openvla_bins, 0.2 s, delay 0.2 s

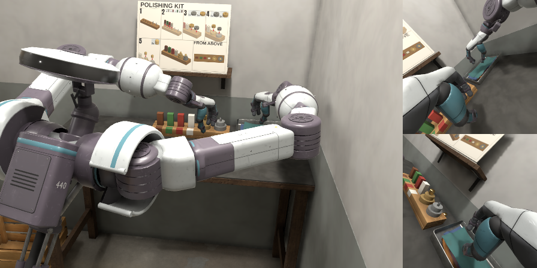R 265 -82 1739, -10 70 71, -36 -69 63, 37, tips 21 30 153, 30 87 155, 5 87 154. L 25 -36 1591, 10 81 57, -59 51 -62, 38, tips 22 -29 153, 29 -87 155, 5 -87 154. Base. Camera 1582, 3 -90 -43

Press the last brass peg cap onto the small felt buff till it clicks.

123 125 135 124 119 117 80 128 128 128 128 128 128 128 128 128 128 128 128 128 128 128 80 128 128 128 128 128 128 128 128 128 128 128 128
